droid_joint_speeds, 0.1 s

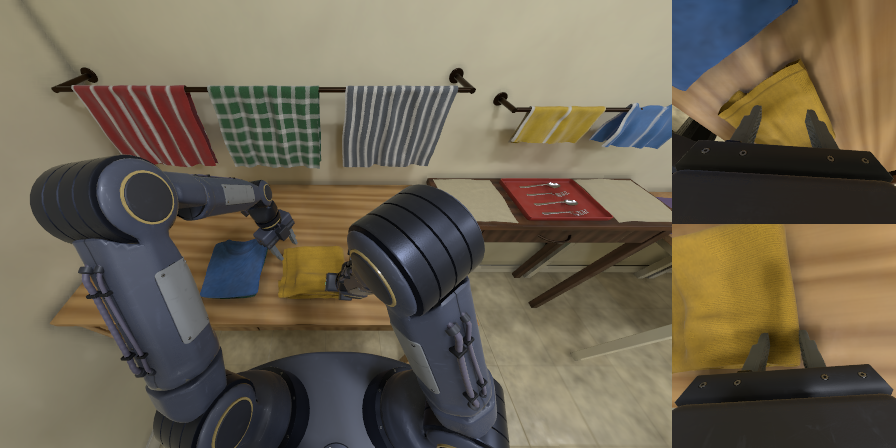R joints -65 48 -36 130 -46 -3 85, 370 -15 840, 38 12 -92, 0 -99 -13, 39. L joints -17 32 -18 100 2 52 57, 462 158 912, -4 -21 -98, 83 -55 8, 59. Torso joints 491. Base. Head 0 49. Camera 50 1 1502, 66 0 -75, 0 -100 0

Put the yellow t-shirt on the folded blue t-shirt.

[0.00, 0.00, 0.00, 0.00, 0.00, 0.00, 0.00, 0.65, -0.18, 0.10, 0.06, -0.11, -0.21, 0.03, -0.10, 0.50, 0.000, 0.000, 0.000, 0.00, 0.00, 0.00]
